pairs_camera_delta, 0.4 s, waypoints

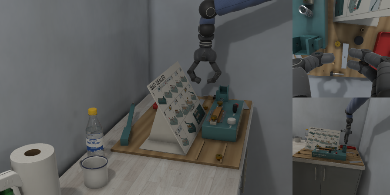R 285 -75 1768, 0 95 32, -95 -10 30, 29, tips 0 -27 159, 15 25 161, -15 25 160. Base. Camera 657, -3 -95 -32

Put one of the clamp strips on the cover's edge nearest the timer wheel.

position x=+0 y=+78 z=+107 rotation rx=+0.1 ry=+0.6 rz=-1.3 grip=-1 thumb thumb_x=+0 thumb_y=+0 thumb_z=+1 index index_x=+0 index_y=+0 index_z=+0 middle middle_x=+0 middle_y=+0 middle_z=+0 | base forward=+0 left=+0 turn_left=+0.0
